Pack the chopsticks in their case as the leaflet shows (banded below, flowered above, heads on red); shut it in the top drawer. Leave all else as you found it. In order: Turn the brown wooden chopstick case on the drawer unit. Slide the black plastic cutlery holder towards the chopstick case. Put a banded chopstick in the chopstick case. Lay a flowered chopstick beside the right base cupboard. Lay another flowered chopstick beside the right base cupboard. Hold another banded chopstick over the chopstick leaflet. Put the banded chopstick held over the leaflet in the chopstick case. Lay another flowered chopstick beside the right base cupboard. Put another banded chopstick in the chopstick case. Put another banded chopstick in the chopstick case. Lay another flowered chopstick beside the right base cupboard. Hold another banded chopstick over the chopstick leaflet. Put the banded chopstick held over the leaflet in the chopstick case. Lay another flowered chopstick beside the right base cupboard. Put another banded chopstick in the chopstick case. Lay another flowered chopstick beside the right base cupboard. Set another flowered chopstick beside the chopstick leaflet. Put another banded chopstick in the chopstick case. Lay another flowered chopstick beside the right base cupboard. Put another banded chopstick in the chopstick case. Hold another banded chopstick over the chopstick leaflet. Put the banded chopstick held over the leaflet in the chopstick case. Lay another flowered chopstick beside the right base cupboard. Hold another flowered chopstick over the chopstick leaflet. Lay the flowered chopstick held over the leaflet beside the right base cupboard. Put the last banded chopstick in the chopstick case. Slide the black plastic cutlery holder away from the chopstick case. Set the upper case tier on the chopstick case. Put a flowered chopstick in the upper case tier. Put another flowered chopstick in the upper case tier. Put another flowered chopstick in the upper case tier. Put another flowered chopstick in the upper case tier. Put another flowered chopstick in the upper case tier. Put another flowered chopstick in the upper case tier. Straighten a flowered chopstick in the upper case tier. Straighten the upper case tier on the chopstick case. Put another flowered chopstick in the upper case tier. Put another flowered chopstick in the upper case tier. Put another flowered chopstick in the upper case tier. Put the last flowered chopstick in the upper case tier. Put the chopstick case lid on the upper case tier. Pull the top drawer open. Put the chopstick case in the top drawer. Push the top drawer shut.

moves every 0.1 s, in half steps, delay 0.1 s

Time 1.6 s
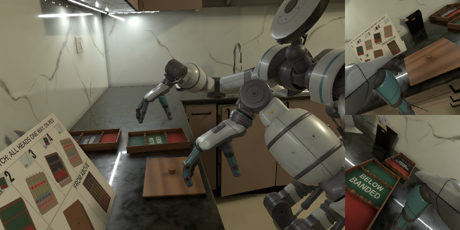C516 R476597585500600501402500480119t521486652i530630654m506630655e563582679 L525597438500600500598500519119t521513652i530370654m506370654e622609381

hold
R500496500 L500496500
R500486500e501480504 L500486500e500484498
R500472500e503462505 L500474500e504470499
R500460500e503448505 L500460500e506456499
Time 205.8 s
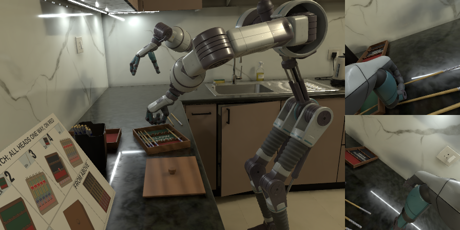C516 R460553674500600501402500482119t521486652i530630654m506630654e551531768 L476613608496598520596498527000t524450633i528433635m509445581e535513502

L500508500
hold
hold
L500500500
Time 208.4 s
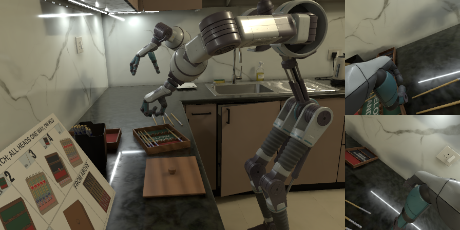C516 R460553674500600501402500482119t521486652i530630654m506630654e551531768 L472597594492599512597505524002t524458633i527426636m509446593e540500493

L474450407478504507500e538452460
L473450406478504507500e538452463
L470448407480504506500e539454466
L473454406480504506500e540458468
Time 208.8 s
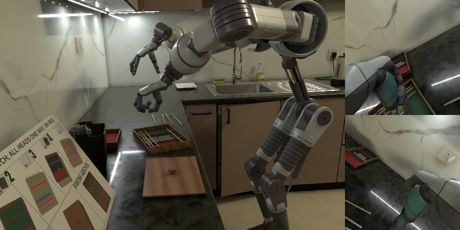C516 R460552674500600501402500482119t521486652i530630654m506630654e551530768 L466586574486599498597514519002t524458633i527426636m509446593e548490485

Re500500500 L470450407480502506500e538460470
L473454406480502506500e536466473
L474460404479502503500e536472473
L469450404478502505500e537466476
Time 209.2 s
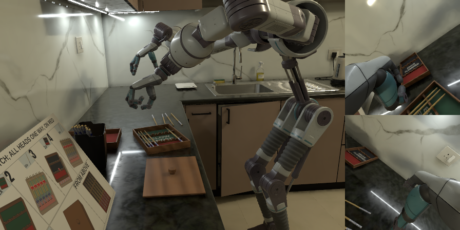C516 R460553674501600501402501482119t521486652i530630654m506630654e551531768 L461577554482597485597520514002t524458633i527425636m509446593e556482478

L471452405479502503500
Re499502497 L473456406479502503500e540502468
L472456403479502503500
L472462401479502503500
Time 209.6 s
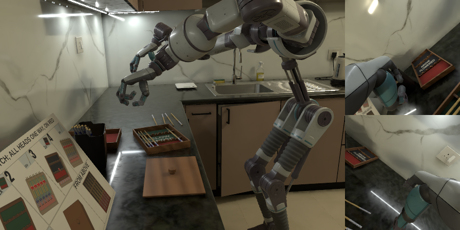C516 R460553674500600501402500482119t521486652i530630654m506630654e551532768 L454567534479593471597524509002t524458633i527425636m509446593e565478473

L469460404479502503500e526484486
L469458404477500502500e525494483
L471458405478500500500e524508482
L473468402478498500500
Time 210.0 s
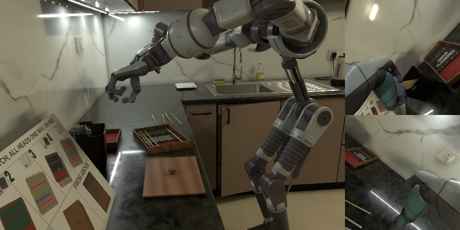C516 R460552674500600501402500482119t521486652i530630654m506630654e551531767 L448557513477587457596527504002t524458633i527425636m509446593e571476468

L469460401478498500500
L470462402478500500500e513490494
L470464402478500500500e508486498
L470462402478498500500e509502494
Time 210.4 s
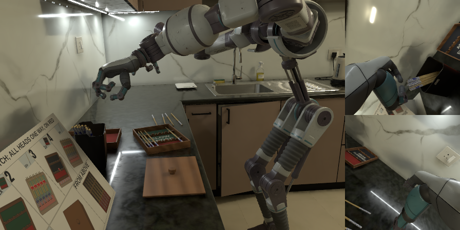C516 R460553674500600501402500482119t521486652i530630654m506630654e551531767 L442550492478580444596527501002t524458633i527425636m509446593e575477466

L471464405479498499500e504514493
L474474414482498498500e503514495
L478476431485498497500e497502501
L486482452489498498500e496498502
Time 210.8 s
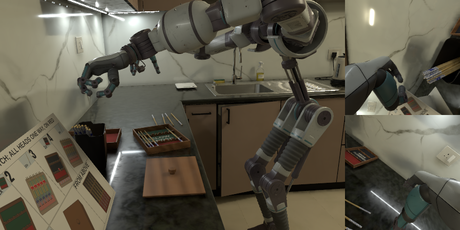C516 R460553674500600501402500482119t521486652i530630654m506630654e551531768 L436542472480572434597525498002t524458633i527425636m509446593e576478465

L489486469493500500500e499496502
L494494480494500501500
L496498488
L497500493
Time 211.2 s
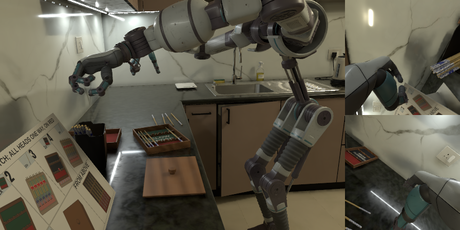C516 R460553674500600501402500482119t521486652i530630654m506630654e551531767 L433539464481568429597524497002t524458633i527425636m509446593e575477466

L499500497
hold
hold
L489520524501492491500
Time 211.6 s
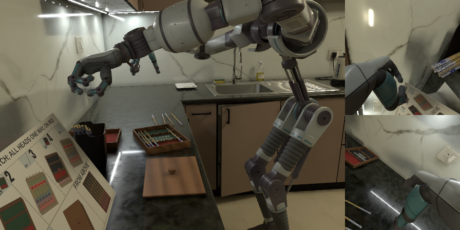C516 R460553674500600501402500482119t521486652i530630654m506630654e551531767 L433539463481568429597525498002t524458633i527425636m509446593e575478466

L478542545503484485500
L468556560503482481500e414502559
L467554558503482481500e413502565
L473544549504484483500
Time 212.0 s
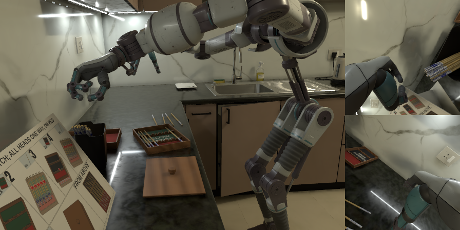C516 R460553674500600501402500482119t521486652i530630654m506630654e551531767 L430546470493570429598516506002t524458633i527425636m509446593e565478473

L482536539504486486500
L490524527502490489500
L492518519500494493500
L492510512500496496500
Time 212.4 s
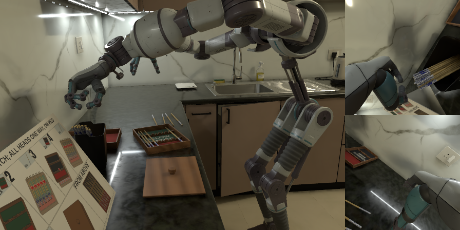C516 R460553674500600501402500482119t521486652i530630654m506630654e551531767 L427554478507572431599505516002t524458633i527425636m509446593e552480483

L495508508
hold
hold
hold
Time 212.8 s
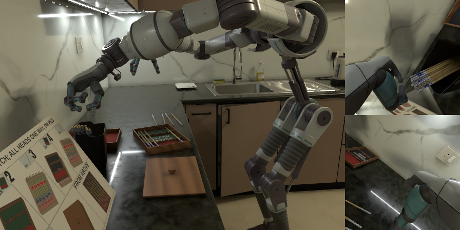C516 R460553674500600501402501482119t521486652i530630654m506630654e551531767 L426556480510572431598503518002t524458633i527425636m509446593e550481485

hold
hold
L506510502498510511500i500501500
L512518503496520521500t500497499i500503499m500500498
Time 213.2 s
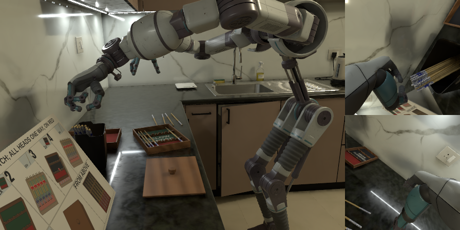C516 R460553674500600501402500482119t521486652i530630654m506630654e551531767 L426556480510572431598504518002t524458633i527425636m509446593e550481485

L519524503497524527500t500499500i500501500m499500500e551510450
L517522504497526527500m500500501
L516524505497528527500
L516526505497528527500
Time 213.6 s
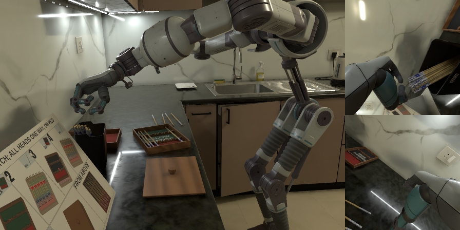C516 R460553674500600501402500482119t521486652i530630654m506630654e551531767 L427560481487570429598520502000t524457633i527427635m508446592e559483476

L514528504496526528500
L515526503496526528500
L515528503496528528500
L516526501496528528500e547546468
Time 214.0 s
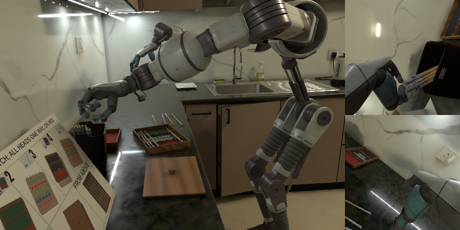C516 R460553674500600501402500482119t521486652i530630654m506630654e551531768 L429565482462563432591538484000t524457633i527427636m509446593e569491467

L515528503495528526500
L513526501494528527500
L513528501496526528500
L514528500496526528500
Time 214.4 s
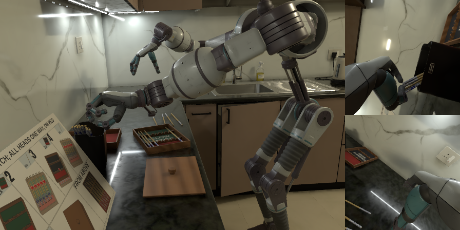C516 R460553674500600501402500482119t521486652i530630654m506630654e551531768 L431569483439552440578553466000t524457633i527427636m509446593e578501462

L508526498496524524500
L502526494497520519500
L491520492499512513500
L484518487500506504500e488510507
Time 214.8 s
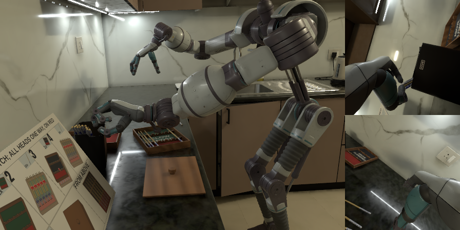C516 R460553674500600501402500482119t521486652i530630654m506630654e551531767 L432574483423539450562564454000t524457633i527427636m509446593e583511459

L480514487e482502510
L481510485
L489510491
hold
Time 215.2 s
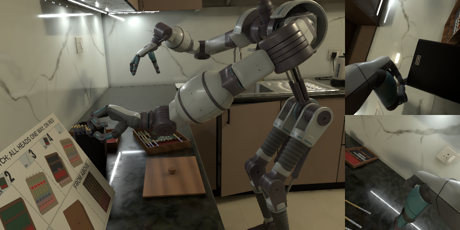C516 R460553674500600501402500482119t521486652i530630654m506630654e551531767 L429577481421537452559565452000t524457633i527427636m509446593e580512461

hold
hold
Lt500499500i500502500
Lt500496500i501505500
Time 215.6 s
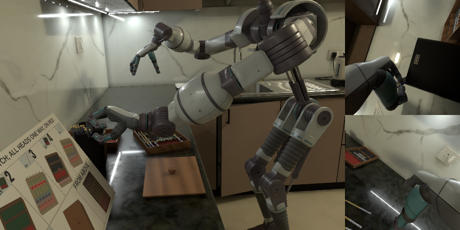C516 R460553674500600501402500482119t521486652i530630654m506630654e551531767 L428577480421537452559565452000t524457633i527427636m509446593e580513461

Li501505500
Lt500496500i501505500
Lt500496500i500500499
hold
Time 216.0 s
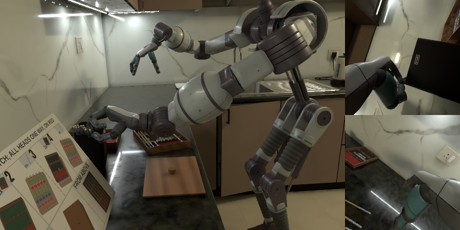C516 R460553674500600501402500482119t521486652i530630654m506630654e551531767 L428577480421537452559565452000t524453633i528431636m509446593e580513461

Lt500501500i500502499
Lt500500499i500505499m500500498
Lt501499498i501506498m500501496
hold
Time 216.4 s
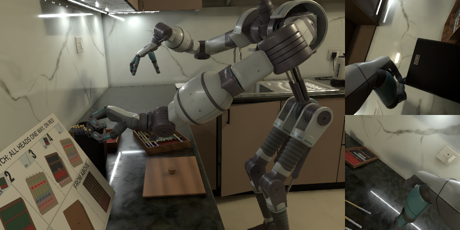C516 R460553674500600501402500482119t521486652i530630654m506630654e551531767 L428577480421537452559565452000t524452633i527431636m509446593e580513461

Li501504498m500500496
Lt500497499m500500496
Lm500500496
L499500497m500500496
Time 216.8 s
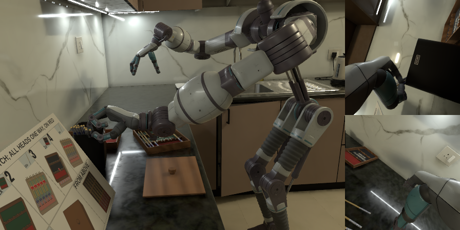C516 R460553674500600501402500482119t521486652i530630654m506630654e551531767 L428577480421537452559565452000t524453633i528432635m509446588e580513461

L502492489
L506482480m500500497
L509468468500498500500m500499497
L509458456499496497500
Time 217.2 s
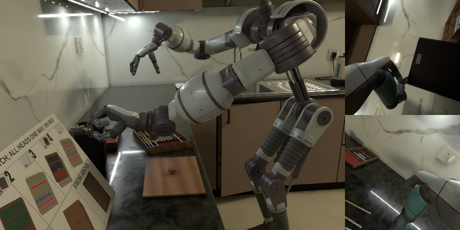C516 R460553674500600501402501482119t521486652i530630654m506630654e551531767 L428575478421537452559565452000t524453633i528432635m509446584e581512460

L511444443502494494500e534464481
L512430434501492491500e539454480
L515424426502492489500e544452481
L515422426502492489500e542454482
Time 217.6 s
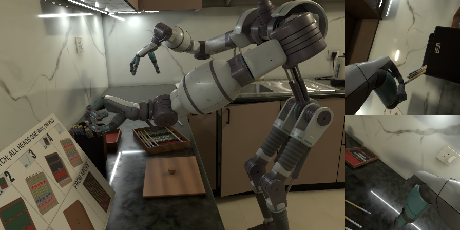C516 R460553674500600501402500482119t521486652i530630654m506630654e551531767 L431565467424540449564563455000t524453633i528432635m509445581e588505457

L514422423503490488500e540452486
L514420423503490488500e536454488
L512412422502490489500
L516424424501492491500
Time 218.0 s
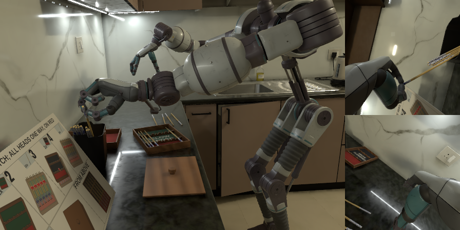C516 R460552674500600501402500482119t521486652i530630654m506630654e551531768 L434548451431547445571558460000t524453633i528432635m509445581e597496454

L512428434
L510444444
L506460461e511482498
L504472472
